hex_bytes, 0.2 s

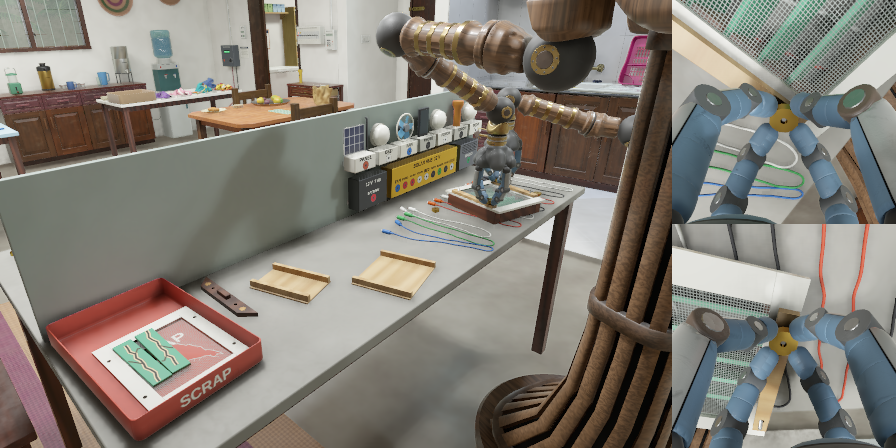R 594 516 1612, -1 100 0, 100 1 -8, 22, tips 0 -22 178, 21 -1 178, 0 20 178, -21 -1 178. L 491 518 1392, 0 100 0, 92 0 39, 23, tips 0 22 179, 22 0 178, 0 -21 178, -21 0 178. Base. Camera 1397, -1 39 92, 100 3 0

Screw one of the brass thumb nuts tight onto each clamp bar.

8017F98067F88157E7F658007DC80E8227F980980281F80C7D47F380A7FF80C8027FC7FE7EEF4E8008218068277FF8108037DE80F7E1804808800800800
